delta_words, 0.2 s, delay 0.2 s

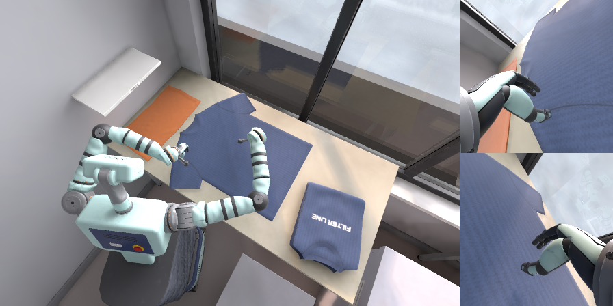R 95 1096 646, 0 100 0, 15 0 99, 42, tips 13 12 104, 18 66 106, 4 67 105. L -276 1095 554, 0 100 0, -22 0 -98, 42, tips 13 -12 104, 18 -66 106, 4 -67 105. Base. Camera 1151, -3 89 46, 100 3 0

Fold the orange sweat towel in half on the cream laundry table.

R left 1 down 1 away 2 tipaway 0 open 1t500500500i500500500m500501500 L down 1 away 2 tipaway 0 open 1t500500500i500500501m500499500 B520484630
